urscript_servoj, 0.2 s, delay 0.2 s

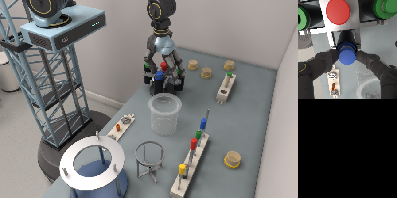R joints -24 30 -17 125 19 27 -8, 576 88 173, 1 0 -100, 100 0 1, 30, tips 0 -28 176, 30 95 176, 0 25 178, -30 94 177. Torso joints 608. Base. Camera 977 -676 746, -39 65 -65, 86 51 0
servoj([-0.4225, 0.5240, -0.2982, 2.1787, 0.3318, 0.4733, -0.1384])
rq_move(205)
set_thumb([0.000, -0.028, 0.176])
set_index([0.030, 0.095, 0.176])
set_middle([0.000, 0.025, 0.178])
set_ring([-0.030, 0.094, 0.177])
set_torso([0.608])
set_base([0.000, 0.000, 0.0000])

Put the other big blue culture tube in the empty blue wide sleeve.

servoj([-0.4518, 0.4780, -0.3262, 2.1627, 0.2962, 0.5348, -0.1086])
rq_move(203)
set_index([0.030, 0.096, 0.176])
set_ring([-0.030, 0.094, 0.176])
set_base([0.000, 0.000, -0.0002])
